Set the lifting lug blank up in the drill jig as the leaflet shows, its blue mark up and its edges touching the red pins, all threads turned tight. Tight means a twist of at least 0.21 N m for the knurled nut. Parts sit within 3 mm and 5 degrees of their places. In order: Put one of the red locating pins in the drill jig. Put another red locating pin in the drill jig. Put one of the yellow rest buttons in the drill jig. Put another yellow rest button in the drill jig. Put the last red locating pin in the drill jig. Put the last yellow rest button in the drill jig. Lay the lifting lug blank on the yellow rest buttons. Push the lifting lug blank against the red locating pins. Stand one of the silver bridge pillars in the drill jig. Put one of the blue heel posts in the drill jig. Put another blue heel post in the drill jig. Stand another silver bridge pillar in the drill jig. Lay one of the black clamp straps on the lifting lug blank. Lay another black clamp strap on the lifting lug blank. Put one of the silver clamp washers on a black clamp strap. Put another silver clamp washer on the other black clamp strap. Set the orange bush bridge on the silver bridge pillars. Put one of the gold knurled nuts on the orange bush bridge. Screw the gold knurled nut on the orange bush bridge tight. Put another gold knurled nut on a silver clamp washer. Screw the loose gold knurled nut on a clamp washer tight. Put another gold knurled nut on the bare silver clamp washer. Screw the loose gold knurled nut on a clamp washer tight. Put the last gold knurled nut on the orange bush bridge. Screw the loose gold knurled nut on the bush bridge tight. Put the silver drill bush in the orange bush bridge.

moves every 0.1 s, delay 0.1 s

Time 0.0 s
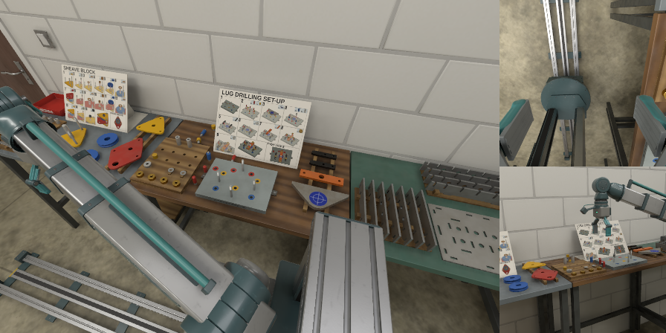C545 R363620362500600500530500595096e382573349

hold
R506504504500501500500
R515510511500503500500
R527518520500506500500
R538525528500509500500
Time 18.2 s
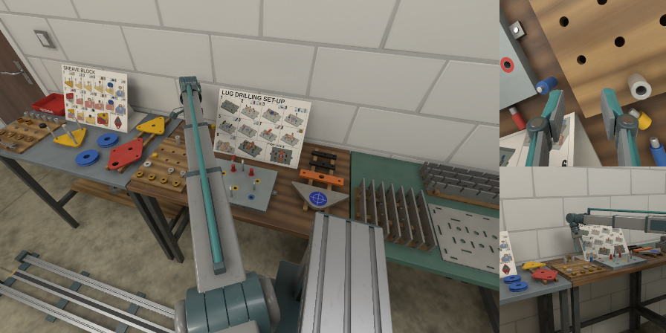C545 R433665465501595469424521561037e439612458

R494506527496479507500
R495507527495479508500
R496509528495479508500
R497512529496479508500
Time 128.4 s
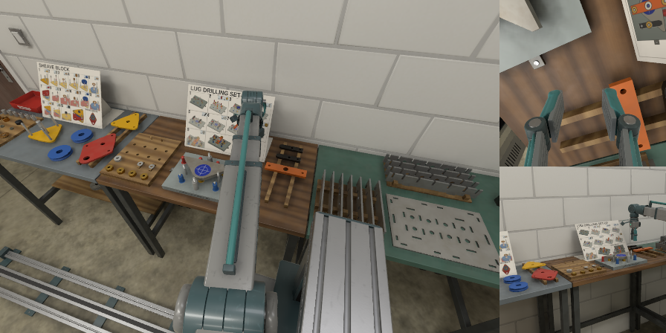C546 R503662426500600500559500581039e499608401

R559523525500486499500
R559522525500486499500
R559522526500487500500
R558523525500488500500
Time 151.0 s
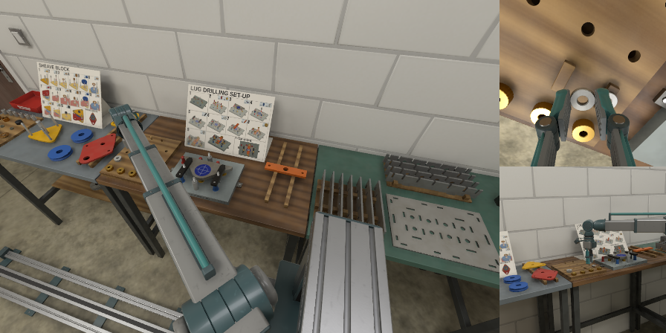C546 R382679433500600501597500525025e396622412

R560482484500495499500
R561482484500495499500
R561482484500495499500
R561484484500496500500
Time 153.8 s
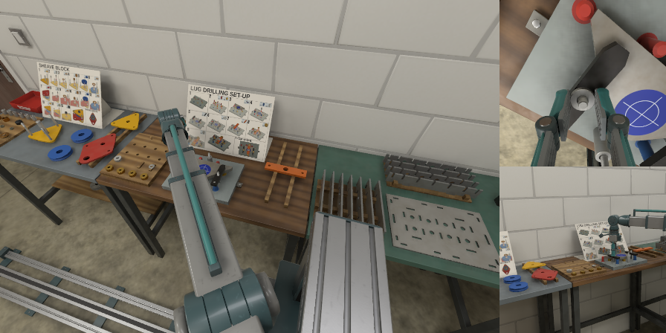C546 R429675421500600501593499536025e438620397

R500501500500500500509
hold
R500500500
R498495501
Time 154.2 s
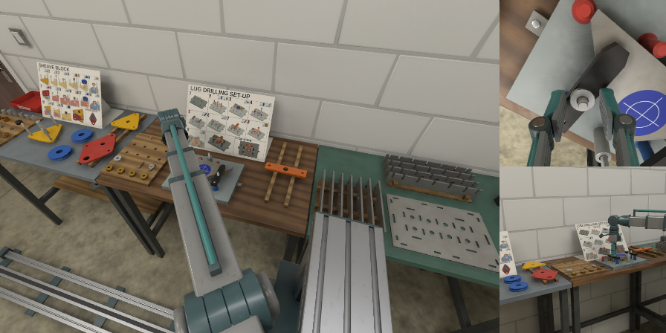C546 R429676421500600501593499536034e438620397

R494486504500499500500
R483482510500498500500
R468485518499497500500
R454494522499496500506
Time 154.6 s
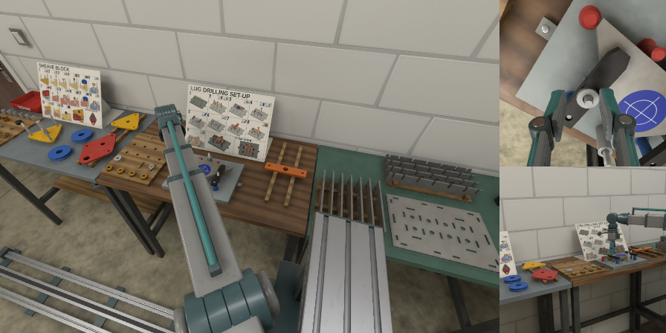C546 R425671423500600501593500537034e436617399

R445502522500495500500
R441508518500495500500
R440513513500495500500
R443517508500495501500
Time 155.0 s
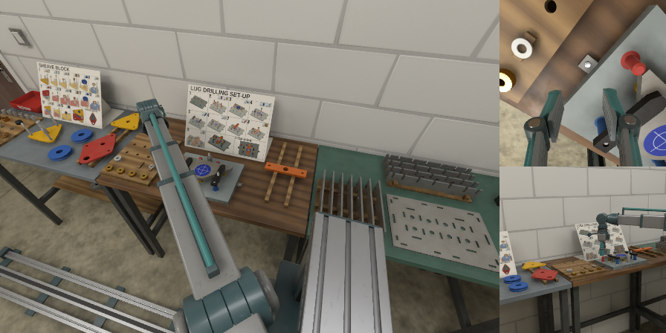C546 R407672430501600500591499542040e421616407

R450521503500496501500
R462521500500497501500
R476520499500498500500
R487515499
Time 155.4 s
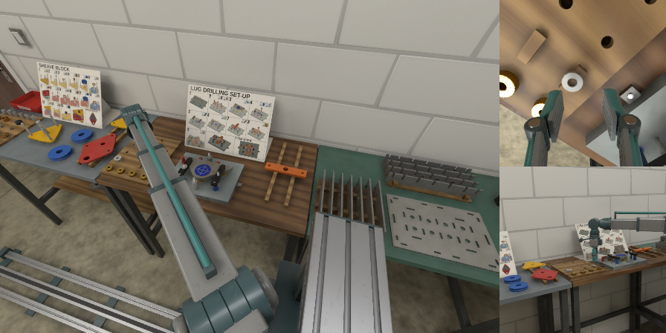C546 R390679431500600500588500547040e405622410

hold
R499503500
hold
hold
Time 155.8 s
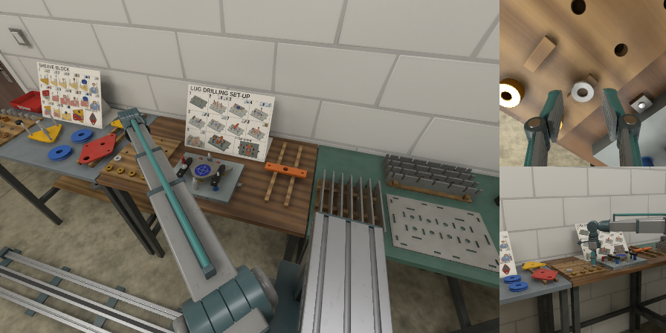C546 R388682431500600500588500547040e402625410

hold
R500505500
R500509500
R499511500
R499509500
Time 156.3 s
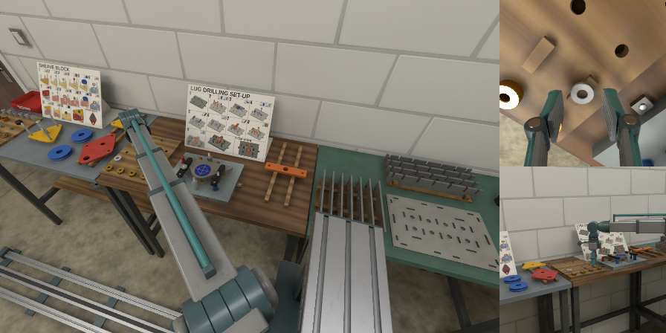C546 R388683431500600500588500547040e402626410

hold
R500502500
hold
R500500500500500500475
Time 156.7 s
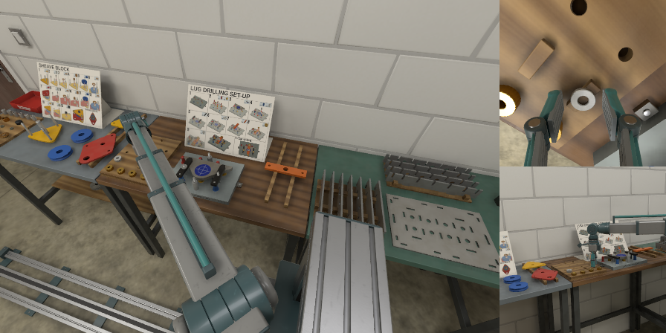C546 R388686431500600500588500547040e402628410

hold
hold
hold
hold
hold
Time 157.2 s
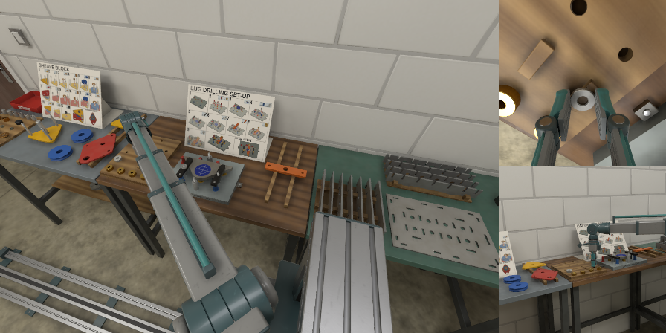C546 R388686431500600500588500547025e402628410

hold
hold
R503488499
R507475498500501500500
R520462494500503500500
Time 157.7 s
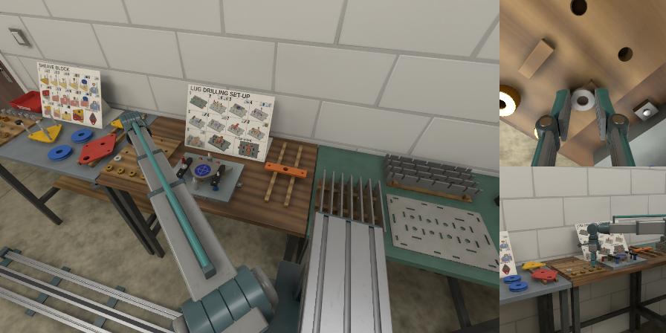C546 R388685431500600500588500547024e402628410

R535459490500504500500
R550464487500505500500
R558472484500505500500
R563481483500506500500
